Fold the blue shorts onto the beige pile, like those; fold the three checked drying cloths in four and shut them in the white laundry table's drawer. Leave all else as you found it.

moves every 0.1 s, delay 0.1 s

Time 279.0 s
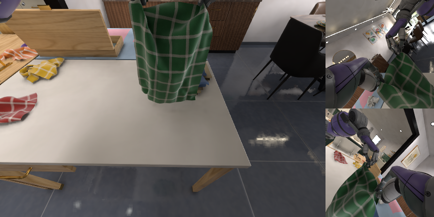C550 R524515351471591530423459548000t515542623i521552626m503548624r488547621e599525284 L484515351519591537438541433000t513440616i522446624m503445625r487449622e406527291 E500550

hold
R498500500 L498499500
R496500501 L496499501500501500500
R493500502 L493500502
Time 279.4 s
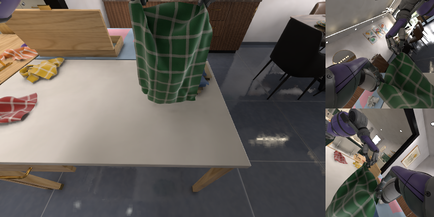C550 R524515351471591530423459548000t515542623i521552626m503548624r488547621e599525284 L483515351519591537438541433000t513440616i522446624m503445625r487449622e406527291 E500550

R491500502 L491501502500502499500
R489500502 L488500503500503499500
R488499502 L487499503500504500500
R487499503 L487500503500504500500
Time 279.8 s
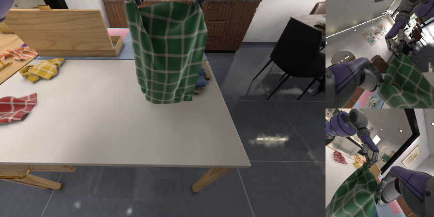C550 R521515352471591530423459548000t515542623i521552626m503548624r488547621e597525286 L480515352521591537437541435000t513440616i522446624m503445625r487449622e404528289 E500550

R487500504 L487500503500504500500
R486500503 L486500503500504500500
R486500503e494496504 L486500503500504500500
R486500503 L486500503500503500500
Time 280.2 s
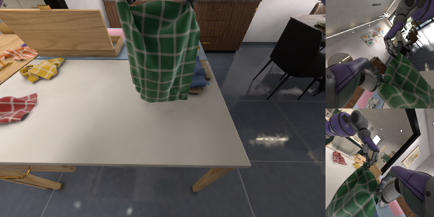C550 R515515353471591530423459548000t515542623i521552626m503548624r488547621e593524289 L475515353523591535433541439000t513440616i522446624m503445625r487449622e402529287 E500550

R487500503 L487500503500503500500
R487500503 L487500503500504500500
R487500503 L487500503500504500500
R487500503 L486500504500504500500
